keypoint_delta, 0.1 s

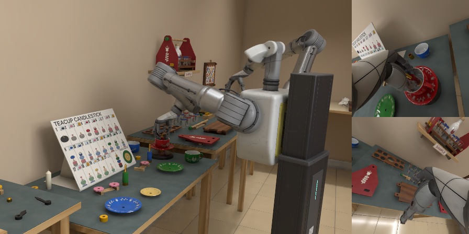R 365 238 2114, 0 100 0, -76 0 65, 104, tips 9 -10 133, 25 112 135, 7 113 135, -11 113 131. L -51 461 1854, -1 100 0, 98 1 18, 18, tips 16 -33 134, 25 -66 135, 7 -67 135, -11 -44 71. Base. Camera 570, 1 19 98, 100 -5 0

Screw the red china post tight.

R500500501501501500501501500 L499502500486500494520500508t504466486i498515494m499514493r500500497 B500500500
